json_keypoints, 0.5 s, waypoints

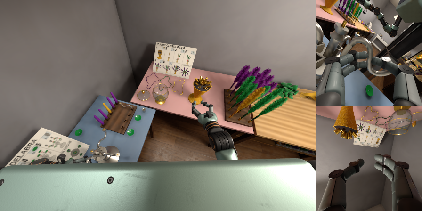R 450 -242 1086, 97 8 -25, -12 98 -17, 23, tips 0 -20 145, 12 20 147, -12 20 147. L 148 348 972, -1 -100 -8, -79 -4 61, 5, tips 0 12 128, 12 -10 130, -12 -10 130. Base. Camera 120 0 1592, 54 -1 -84, -2 -100 0
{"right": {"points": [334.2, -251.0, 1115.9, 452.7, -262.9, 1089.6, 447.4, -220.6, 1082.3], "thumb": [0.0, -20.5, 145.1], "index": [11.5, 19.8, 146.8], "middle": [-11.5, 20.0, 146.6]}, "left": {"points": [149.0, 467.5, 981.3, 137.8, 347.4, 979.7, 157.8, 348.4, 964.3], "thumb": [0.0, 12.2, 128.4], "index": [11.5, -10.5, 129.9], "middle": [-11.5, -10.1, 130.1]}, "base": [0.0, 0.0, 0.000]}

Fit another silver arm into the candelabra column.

{"right": {"points": [334.2, -251.1, 1115.8, 452.7, -263.2, 1089.6, 447.4, -220.3, 1082.3], "thumb": [0.0, -21.2, 145.0], "middle": [-11.5, 19.9, 146.5]}, "left": {"points": [148.5, 467.5, 974.6, 140.4, 347.4, 971.4, 156.3, 348.3, 959.2], "thumb": [0.0, -0.3, 121.0], "index": [11.5, 0.6, 123.8], "middle": [-11.5, 1.1, 124.0]}, "base": [-0.1, 0.2, 0.000]}
